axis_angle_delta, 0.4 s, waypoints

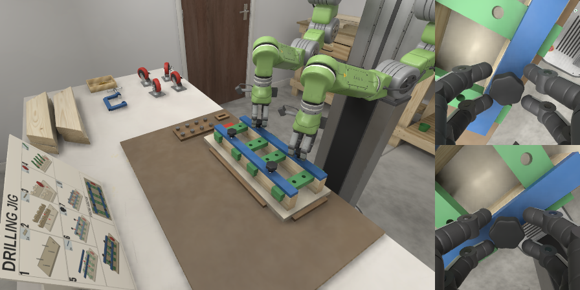R 464 -73 987, 0 0 -100, -61 -79 0, 30, tips 18 -23 147, 18 23 147, -18 23 146, -18 -22 147. L 464 136 987, 0 0 -100, -90 -43 0, 29, tips 18 23 147, 18 -23 146, -18 -23 147, -18 23 146. Base. Camera 997 521 1481, -40 -68 -61, -85 52 -1

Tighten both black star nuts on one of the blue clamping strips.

right position: 0.0 0.0 0.1; rotation: 0.00 0.00 1.00 56.6; gripper: 2.9; thumb: 0.0 0.0 0.0; index: 0.0 0.0 0.0; middle: 0.0 0.0 0.0; ring: 0.0 0.0 0.1
left position: 0.0 0.1 0.0; rotation: 0.00 0.00 1.00 56.7; gripper: 3.0; index: 0.0 -0.1 0.0; middle: 0.0 0.0 0.0; ring: 0.0 0.0 0.0
base: 0.0 0.0 0.0
